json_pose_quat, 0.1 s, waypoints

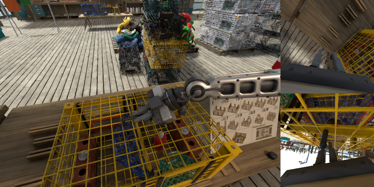R 389 -70 1014, 19 77 -60, -94 -2 -33, 11. L 290 400 1071, 0 0 -100, 50 -87 0, 32. Base. Head -13 40. Camera 123 -19 1347, 75 -17 -64, -23 -97 0
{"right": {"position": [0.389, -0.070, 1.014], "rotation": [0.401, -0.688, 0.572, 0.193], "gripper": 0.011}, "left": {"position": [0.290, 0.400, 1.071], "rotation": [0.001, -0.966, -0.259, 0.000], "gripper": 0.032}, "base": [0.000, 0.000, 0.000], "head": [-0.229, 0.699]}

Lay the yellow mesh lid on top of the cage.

{"right": {"position": [0.389, -0.070, 1.010], "rotation": [0.406, -0.685, 0.574, 0.192], "gripper": 0.000}, "base": [0.000, 0.000, 0.001], "head": [-0.227, 0.699]}
